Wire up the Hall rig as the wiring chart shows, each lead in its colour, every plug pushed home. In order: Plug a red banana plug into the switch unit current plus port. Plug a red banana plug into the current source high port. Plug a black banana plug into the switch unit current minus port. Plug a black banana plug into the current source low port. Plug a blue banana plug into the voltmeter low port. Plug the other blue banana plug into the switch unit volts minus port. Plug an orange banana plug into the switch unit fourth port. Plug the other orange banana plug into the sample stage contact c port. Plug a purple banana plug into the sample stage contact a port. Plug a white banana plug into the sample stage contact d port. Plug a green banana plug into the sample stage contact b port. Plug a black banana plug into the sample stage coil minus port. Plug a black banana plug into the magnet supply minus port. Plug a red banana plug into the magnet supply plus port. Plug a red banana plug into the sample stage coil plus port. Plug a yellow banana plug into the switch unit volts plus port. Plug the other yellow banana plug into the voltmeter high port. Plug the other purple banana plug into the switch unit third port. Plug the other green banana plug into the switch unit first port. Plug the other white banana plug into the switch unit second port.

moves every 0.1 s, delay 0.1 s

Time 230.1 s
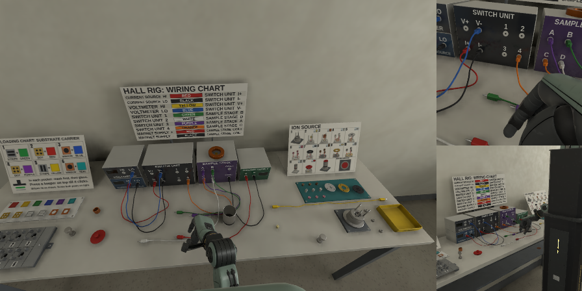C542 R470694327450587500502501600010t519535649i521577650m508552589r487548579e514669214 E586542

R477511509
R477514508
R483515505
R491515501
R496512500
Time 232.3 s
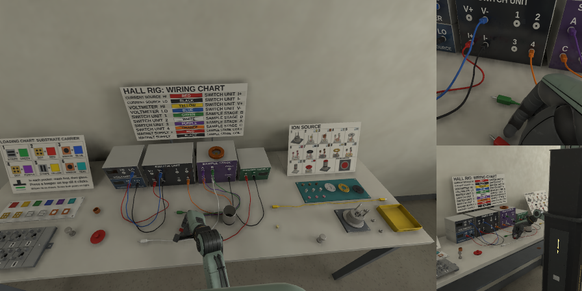C542 R460706338450587500502501600010t520536649i521577650m508552589r487548579e513670225 E586542

Ri501495500
Rt499506499i501495500
Rt498506499i500495500
Ri500495500
Rt499504499i501496499
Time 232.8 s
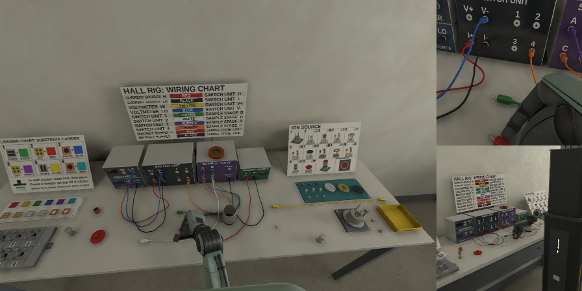C542 R460706338450587500502502600003t521540649i521571650m508552589r487548579e513670225 E586542

Rt500511496i502491496m500500497r500500497
Rt500517494i503485494m500499496r500500496
Rt500518494i502485494m500500496
R501498501m500500496r500500497
R503492501t500516495m500500496r500500497
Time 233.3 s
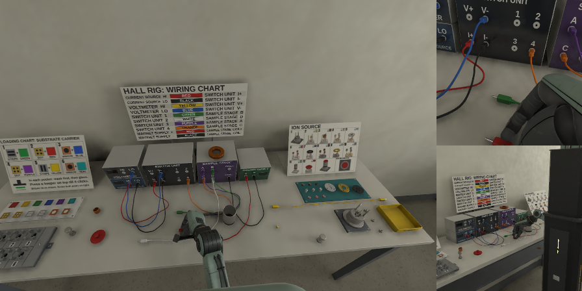C542 R460706338450587500502502600000t522542648i522569649m508552586r487548576e513670225 E586542

R508481501501501500500t501513496i502488496m500500496r500500497
R514471502501503500500t502508498i501493498m500500496r500501497
R521463505500506500500t502506498i501495498m500500496r500501497
R526459508500508500500t502508498i501492498m500500496r500501497
R530458510500509500500t502510497i502490497m500501497r500501497
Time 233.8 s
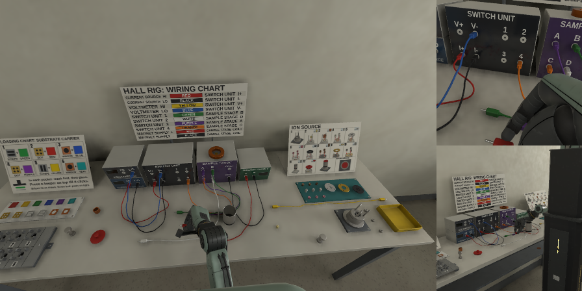C542 R467691339450587504509501600000t520542648i522570650m508552578r487549570e512670227 E586542

R532459510499510500500t502511497i502488496
R534460510499511500500t502513496i502487495m500502499r500502499
R535462511500511499500t502515495i502485494
R537464512500511499500t503516495
R539465513500511500500
